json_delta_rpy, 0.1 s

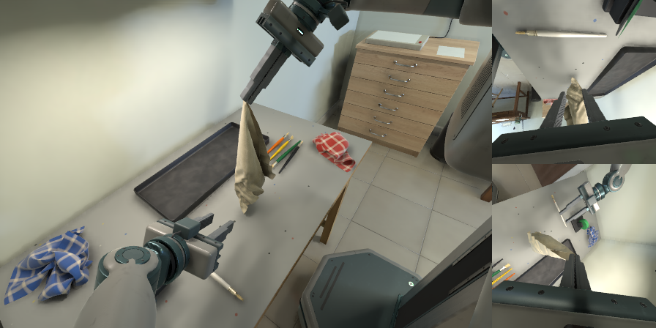R 488 162 1145, 35 56 -75, 49 58 65, 1. L 450 339 918, 21 -77 -61, 97 23 4, 41. Base. Camera 195 531 1378, 48 -56 -67, -79 -61 -5

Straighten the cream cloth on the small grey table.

{"right": {"grip": 0.00}, "left": {"position": {"x": -0.8, "y": -0.3, "z": -0.1}}}
